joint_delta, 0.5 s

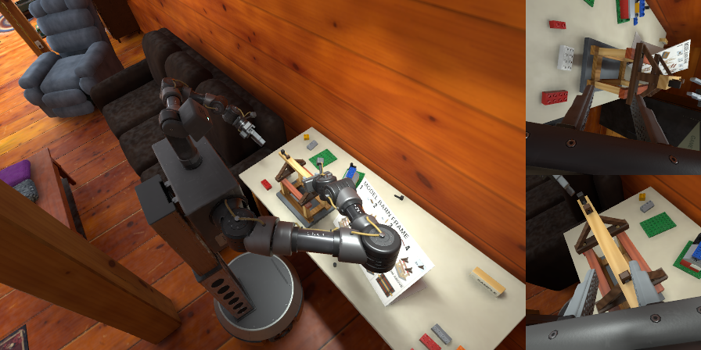R joints 86 47 -101 130 -28 -10 -94, 436 -71 1079, 16 76 -63, 97 -23 -4, 41. L joints 70 82 -104 119 -18 17 -52, 405 313 999, 28 -77 -57, -3 -60 80, 49. Torso joints 839. Base. Camera 35 -739 2105, 19 61 -77, 85 -50 -19

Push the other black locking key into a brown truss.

R421714493484566602376500 L499499500499501500499500 T502 B500500500
